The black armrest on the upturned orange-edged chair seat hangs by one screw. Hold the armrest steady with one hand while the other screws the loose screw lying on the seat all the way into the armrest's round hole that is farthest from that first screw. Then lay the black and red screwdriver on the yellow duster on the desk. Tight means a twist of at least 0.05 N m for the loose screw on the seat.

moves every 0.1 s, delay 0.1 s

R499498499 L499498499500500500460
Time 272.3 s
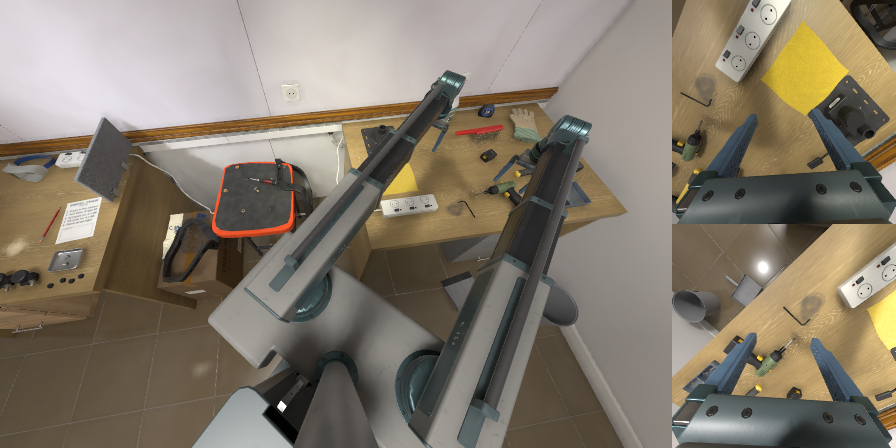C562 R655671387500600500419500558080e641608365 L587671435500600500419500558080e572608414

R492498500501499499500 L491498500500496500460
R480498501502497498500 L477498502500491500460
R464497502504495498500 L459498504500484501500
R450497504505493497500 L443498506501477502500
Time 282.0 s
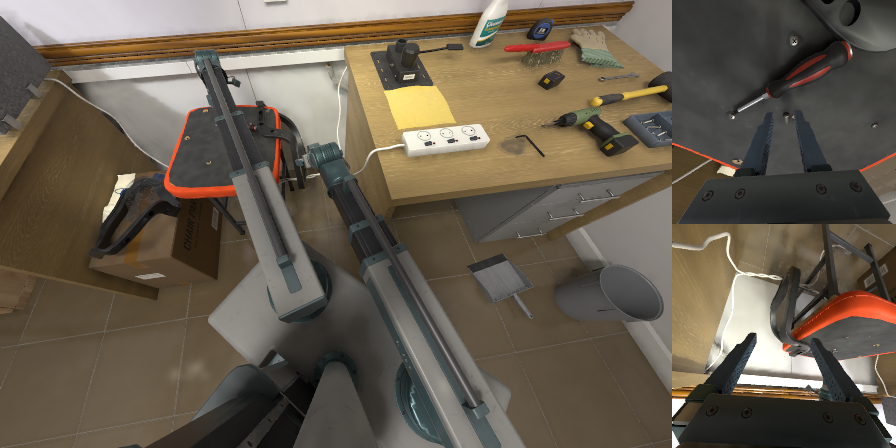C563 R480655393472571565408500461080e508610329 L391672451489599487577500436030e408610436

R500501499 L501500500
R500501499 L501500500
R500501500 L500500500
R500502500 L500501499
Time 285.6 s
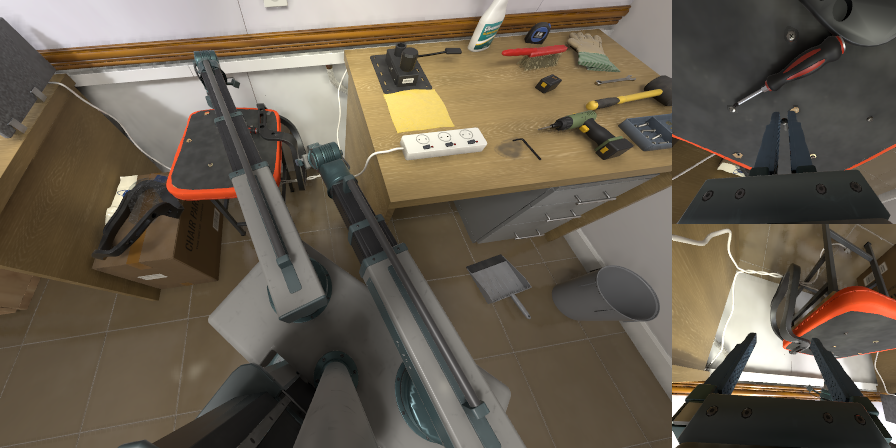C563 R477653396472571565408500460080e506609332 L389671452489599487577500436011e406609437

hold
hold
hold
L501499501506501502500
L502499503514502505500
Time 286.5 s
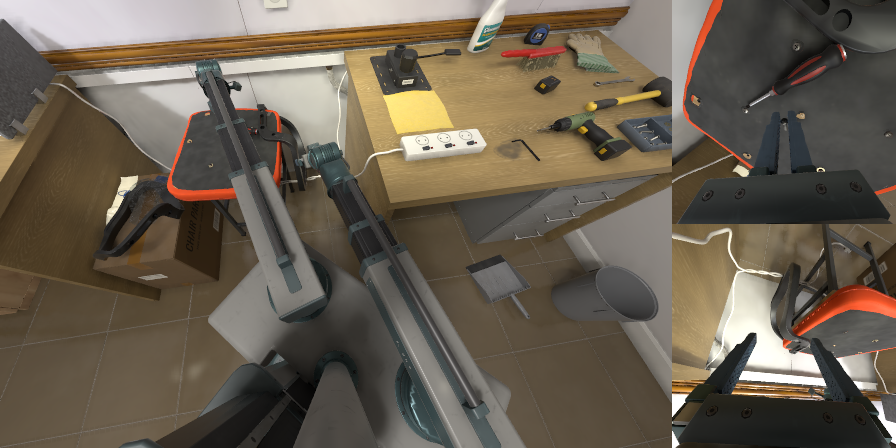C563 R477654396472571565408500460080e506609332 L390671454481597517574525437011e412609420

L538489499517499478500
L543490497510501472500
L544482498512501473500
L542471499518498476500
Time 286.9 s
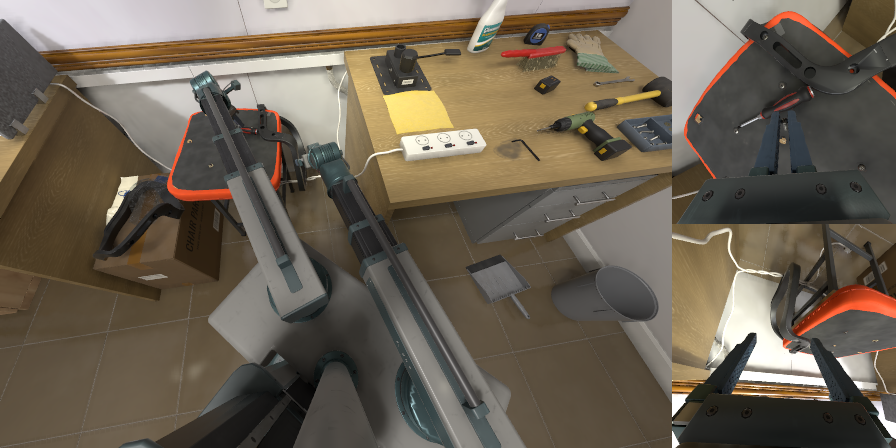C563 R477654396472571565408500460080e506610332 L405666454507590543581520445011e413610405

L539460500523495480500
L537452501527492483500
L537446501527490483500
L536444500526490483500
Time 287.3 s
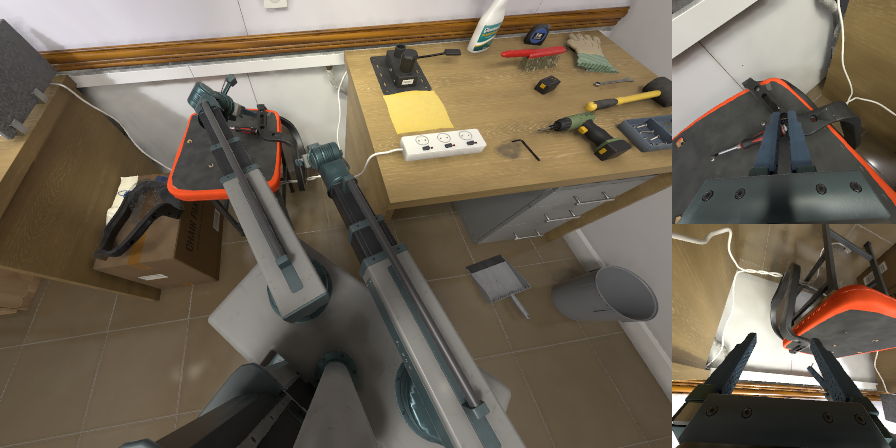C563 R477654396472571565408500460080e506609332 L422652454528567569589509455011e417609389

L529452499521492486500
L521463499515494489500
L511479500508496493500
L504491500
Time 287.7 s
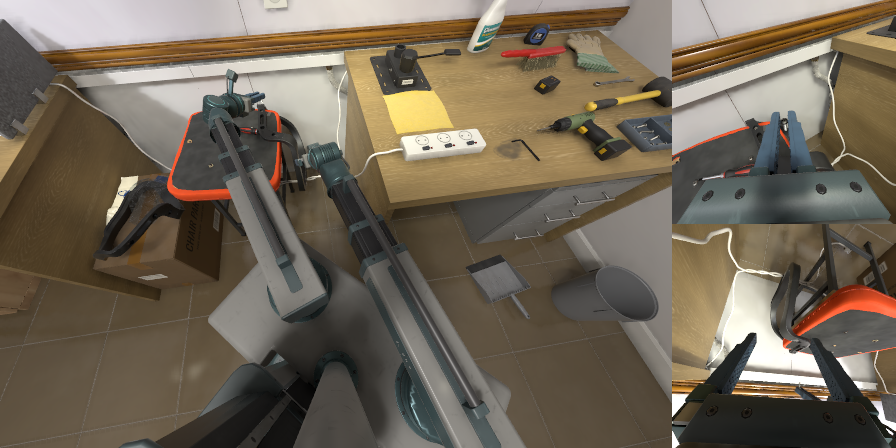C563 R477654396472571565408500460080e505610332 L435633454529537589595501469011e429610376

L501497500501500500500
hold
hold
R501502500e500504500 L500502499e499504500
R501508500e500510500 L500508499e499510500
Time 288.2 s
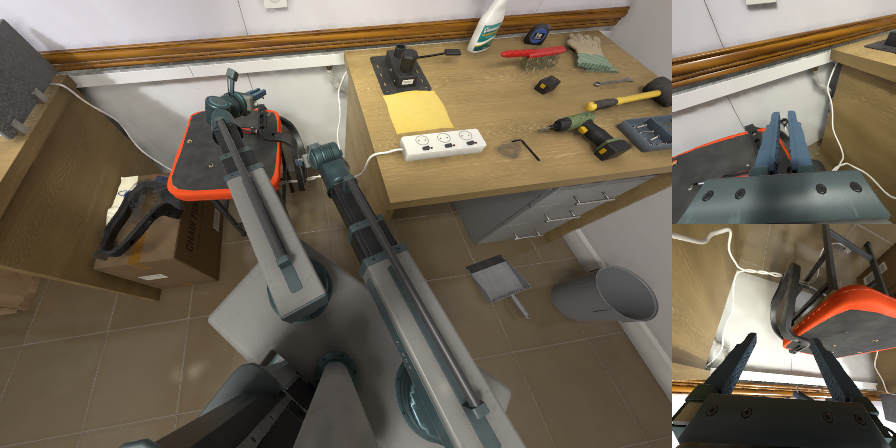C563 R477654396472571565408500460080e506610332 L436631454528534590595500470011e430610375

R500515499e500517500 L500515499e499517500
R500521499e499520501 L501521499e500520501
R500526499e498522503 L501526499e500522501
R500527500e498522504 L501526499e500522502
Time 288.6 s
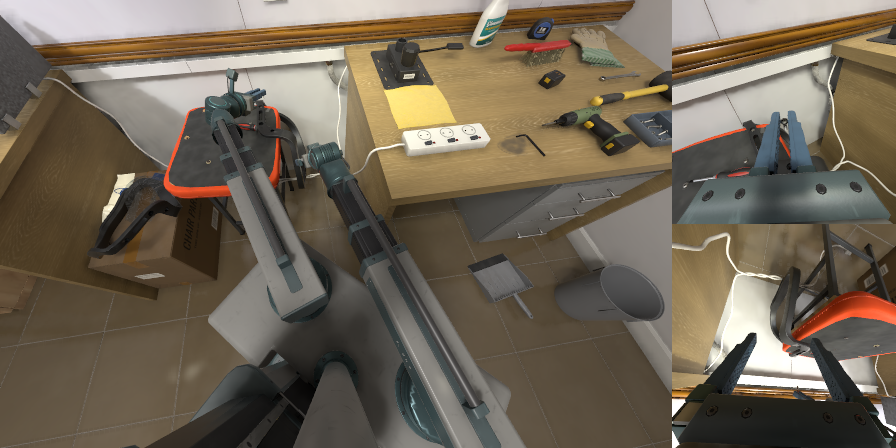C563 R473659395471571565409500460080e502615331 L431636452527534590596500471011e426615374

R500526499e499522503 L500525499e499522502
R501524499e500522501 L500523499e499522501
R501523499e500522500 L500522500e499522501
R501524500e500522501 L500523500e499522501
